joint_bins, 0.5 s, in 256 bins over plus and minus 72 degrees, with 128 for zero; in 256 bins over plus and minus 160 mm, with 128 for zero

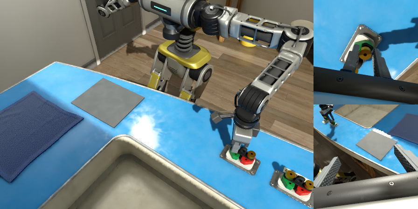R joints 7 58 58 138 -51 92 -3, 250 -246 323, 46 77 -44, 86 -50 2, 110. L joints 68 98 -75 97 -88 83 -63, 316 541 59, 0 0 -100, -89 -46 0, 28. Torso joints 396. Base. Camera 784 671 688, -48 -51 -72, -71 70 -3

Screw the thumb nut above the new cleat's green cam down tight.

128 129 128 128 128 128 128 255 131 128 125 128 128 129 110 40 127 128 128 128
